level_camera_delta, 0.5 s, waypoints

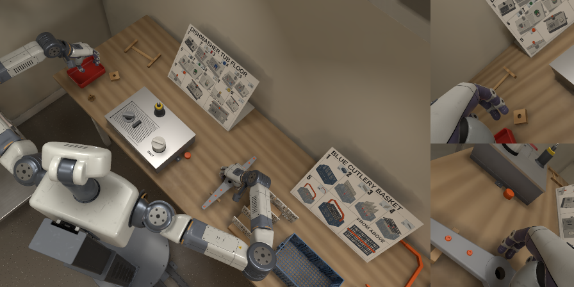R 179 1451 484, 0 100 0, -71 0 70, 64, tips 15 7 125, 24 86 125, 6 86 125, -10 40 66, -21 39 60. L -437 1260 919, 0 100 0, -74 0 -67, 46, tips 15 -16 124, 24 -78 125, 6 -77 125, -10 -40 66, -21 -39 59. Base. Camera 1478, 7 91 41, 100 -8 0

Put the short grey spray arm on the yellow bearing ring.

R500501500500500500490t500504500i500494500m500495500r500500500l501500499 L500500500500500500499t500500500i500500500m500499500r500500500l500500500 B500500500
